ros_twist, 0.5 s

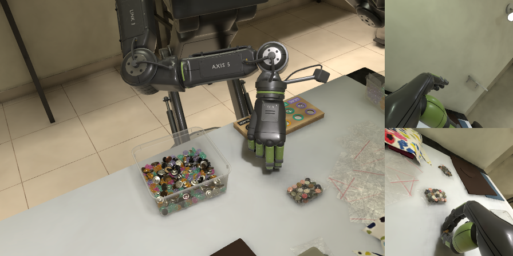R 522 -32 15, 1 -1 -100, 89 -45 1, 6, tips 15 36 123, 23 57 125, 7 57 125, -10 41 60, -21 40 55. L 544 133 389, 38 -92 -11, -91 -35 -22, 96, tips 15 12 123, 21 -106 124, 4 -106 125, -13 -107 122, -28 -104 102. Camera 1066 -311 602, -77 15 -62, 26 96 -9

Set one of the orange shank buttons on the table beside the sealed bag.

right_twist: {linear: {x: 0.000, y: 0.000, z: 0.000}, angular: {x: 0.00, y: 0.00, z: 0.00}}
right_gripper: {position: 0.011}
right_thumb: {thumb_x: 0.000, thumb_y: -0.009, thumb_z: 0.001}
right_index: {index_x: 0.000, index_y: 0.007, index_z: 0.000}
right_middle: {middle_x: 0.000, middle_y: 0.010, middle_z: 0.000}
right_ring: {ring_x: 0.000, ring_y: 0.000, ring_z: 0.000}
right_little: {little_x: 0.000, little_y: 0.000, little_z: 0.000}
left_twist: {linear: {x: 0.000, y: 0.000, z: 0.000}, angular: {x: 0.00, y: 0.00, z: 0.00}}
left_gripper: {position: 0.096}
left_thumb: {thumb_x: 0.000, thumb_y: 0.000, thumb_z: 0.000}
left_index: {index_x: 0.000, index_y: 0.000, index_z: 0.000}
left_middle: {middle_x: 0.000, middle_y: 0.000, middle_z: 0.000}
left_ring: {ring_x: 0.000, ring_y: 0.000, ring_z: 0.000}
left_little: {little_x: 0.000, little_y: 0.000, little_z: 0.000}
